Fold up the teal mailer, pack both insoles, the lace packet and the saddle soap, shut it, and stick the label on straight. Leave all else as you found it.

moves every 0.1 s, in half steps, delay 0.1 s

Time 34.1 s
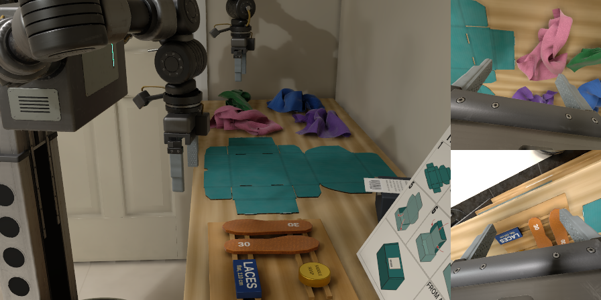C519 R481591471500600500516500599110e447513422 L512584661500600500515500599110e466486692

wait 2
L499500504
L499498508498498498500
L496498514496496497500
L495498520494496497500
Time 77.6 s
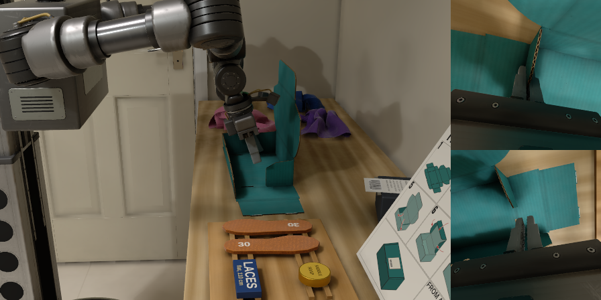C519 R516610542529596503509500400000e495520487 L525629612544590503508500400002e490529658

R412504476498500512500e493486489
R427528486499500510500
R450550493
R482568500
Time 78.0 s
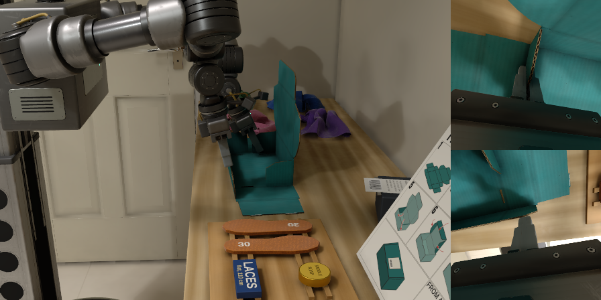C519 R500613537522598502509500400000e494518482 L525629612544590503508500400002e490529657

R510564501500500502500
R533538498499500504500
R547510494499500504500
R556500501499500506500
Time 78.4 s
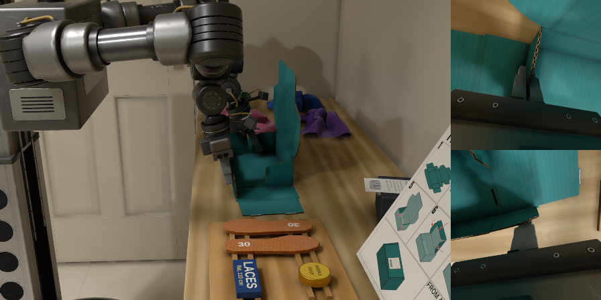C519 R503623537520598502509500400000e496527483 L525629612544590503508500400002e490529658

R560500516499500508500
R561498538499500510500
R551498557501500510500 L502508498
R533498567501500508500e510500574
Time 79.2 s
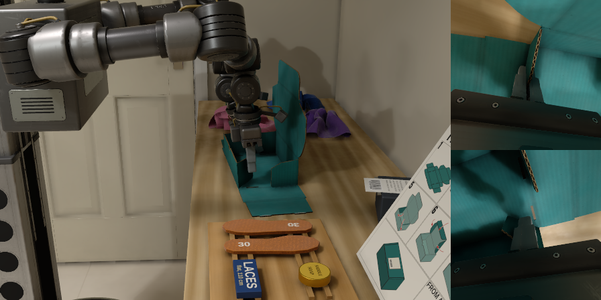C519 R515622556507600500509500400000e498528500 L525629612544590504508500400002e490529657

R479502523499500504500
R488502511
hold
hold
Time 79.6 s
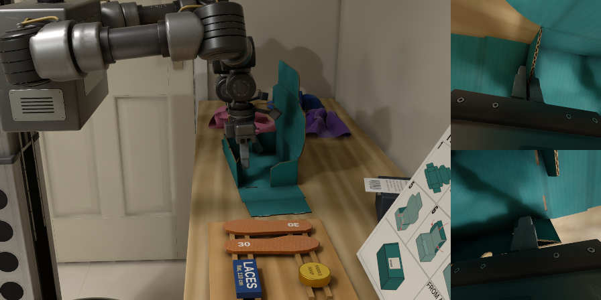C519 R512622560505600500509499400000e498529506 L525629612544590503507500400002e490529658

hold
hold
R500500498
R498498500
R498498500
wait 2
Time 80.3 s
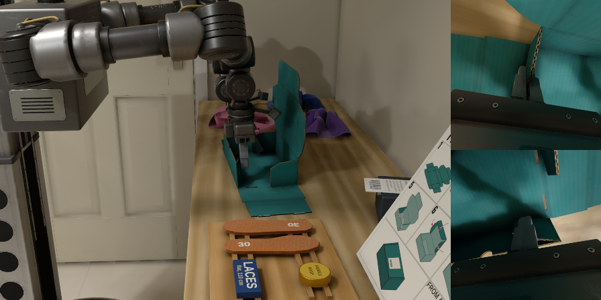C519 R511622560505600500509500400000e498529505 L525629612544590503507500400002e490529658

R502496498
R507474495
R514452486502500500500e494454481
R525442463508500501500e492448442
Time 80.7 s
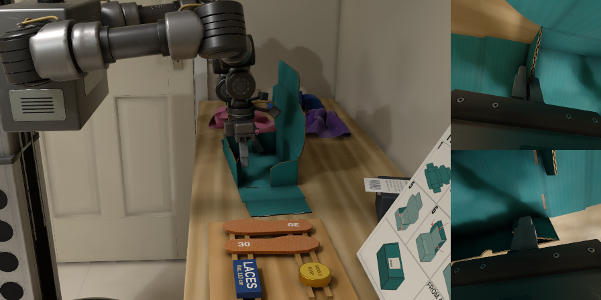C519 R512620560505600500509500400000e498527505 L525629612544590503507500400002e490529658

R533448438516500504500e489464404
R535464418523500507500
R539476408527500508500
R537484406529500506500
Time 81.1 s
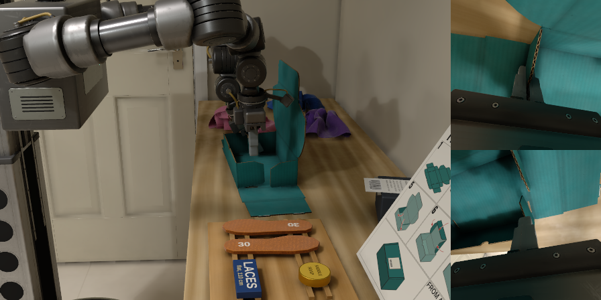C519 R517610550504600508509508401000e495520487 L525629612544590503507500400002e491529657

R537488408527500506500
R535502408526498505500
R537518408524498505500
R534540414520500505500
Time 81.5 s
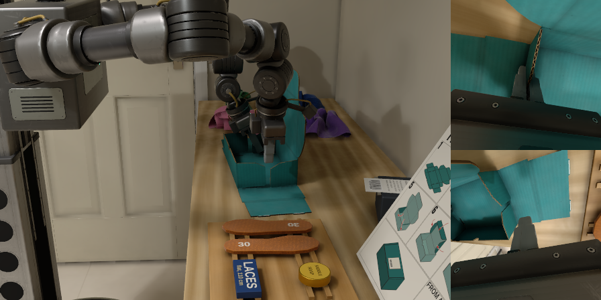C519 R525607528498595530508530405000e488524462 L525629612544590503507500400002e491529657

R529554419516500502500
R523554432512500502500
R517542450508500499500
R510524473
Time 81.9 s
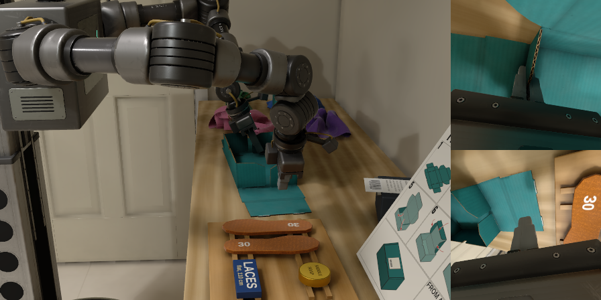C519 R531616511496591542508542410000e483532451 L525629612544590503507500400002e490529658

hold
hold
R502500500
R506502501
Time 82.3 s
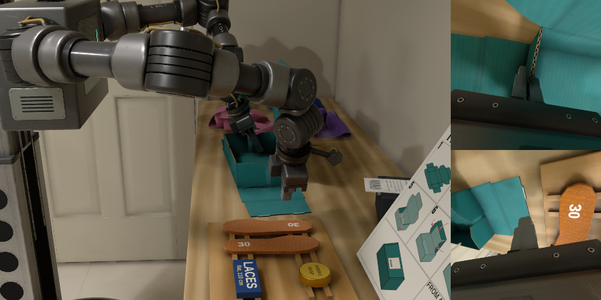C519 R532619508497590543508543410000e482534450 L525629612544590503507500400002e491529657

R520508503500496502500 L502508500494500497500
R531514508500492502500 L502508500488500496500
R522522513 L502508500484500496500
R508526515 L502508502484498496500
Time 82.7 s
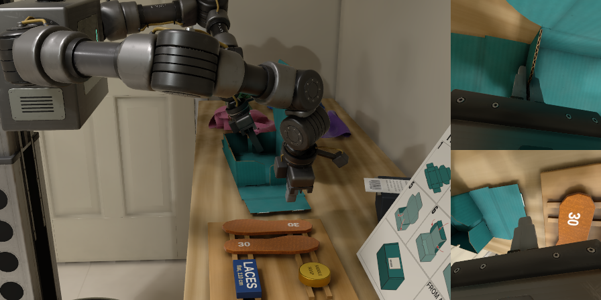C519 R536621508495590543510544411000e485535454 L525629612545589500507497400002e490529661

R501526510 L502508502490498497500
R499520510 L502508500494498497500
R498510516e505500505
R497504522
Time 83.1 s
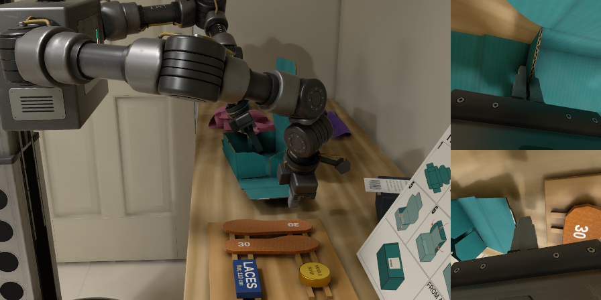C519 R536625510495590543511543411000e486538457 L525629612546589494507489401002e488531666

R500496518502500500500
R500492514 L502508500500500498500
R500488516504498501500 L502508498502500498500
R499484520506498501500 L502508498504500499500
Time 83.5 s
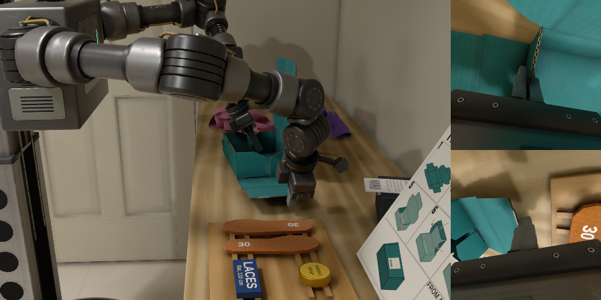C519 R536625513495590543510544411000e487537458 L525629612546589494508489401002e488531666

R497474524506498501500 L502508498502500498500
R497466524506498501500 L503508496500500498500
R496472528508500501500 L503508496500500498500
R496484532514500502500
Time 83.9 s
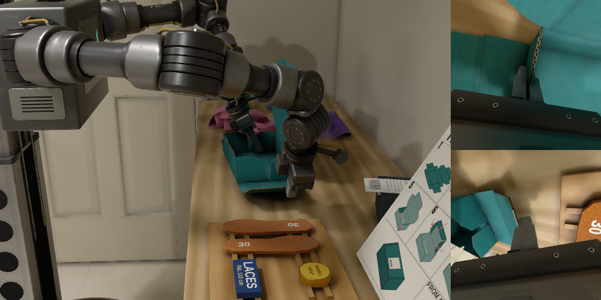C519 R536620516494588546511547412000e486535457 L525629612545589498508494401002e489530663

R497490536524500503500 L503508496498502498500
R497492538532500504500 L502508498500502498500
R497516536524500503500
R496544530512498502500
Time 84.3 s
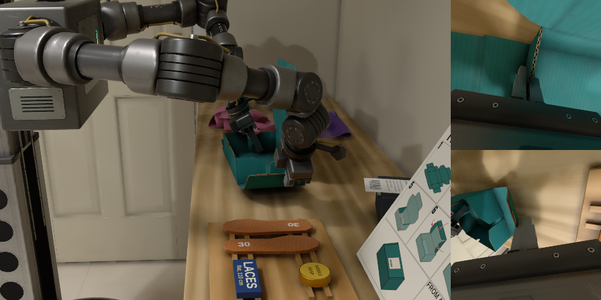C519 R535617522493580559510559420000e485539455 L525629612545589499508495400002e489530662

R496554530 L503508496
R498546530 L503508494494502497500
R499528522502500500500 L503508496496500497500
R500508512504502501500 L502508498502500498500
